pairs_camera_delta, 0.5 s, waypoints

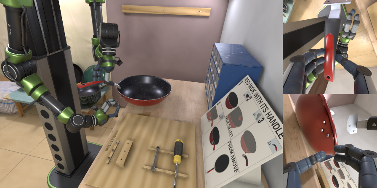R -118 54 944, 79 -58 22, -23 -61 -76, 16, tips 0 -17 129, 12 17 131, -12 16 131. L -201 -57 845, -44 74 51, 53 67 -51, 22, tips 0 20 144, 12 -20 146, -12 -18 146. Base. Camera 1439, 2 -87 -49

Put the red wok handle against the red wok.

R: position x=+0 y=+0 z=-1 grip=+1 thumb thumb_x=+0 thumb_y=+0 thumb_z=+0 index index_x=+0 index_y=+0 index_z=+0 middle middle_x=+0 middle_y=+0 middle_z=+0 | L: position x=-21 y=+15 z=+32 rotation rx=-0.8 ry=+7.2 rz=+5.5 grip=-15 thumb thumb_x=+0 thumb_y=-23 thumb_z=-10 index index_x=+0 index_y=+21 index_z=-8 middle middle_x=+0 middle_y=+21 middle_z=-8 | base forward=+0 left=+0 turn_left=+0.0
